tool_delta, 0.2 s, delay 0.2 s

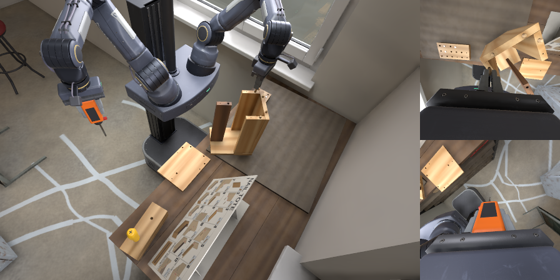R -328 616 478, 0 100 0, -92 0 -38, 42. L 249 631 669, -1 100 0, -56 0 -83, 6. Base. Camera 970, 8 84 53, 100 -9 0

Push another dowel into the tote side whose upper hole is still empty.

R500500499500500500490 L500498507500500500494 B500500500
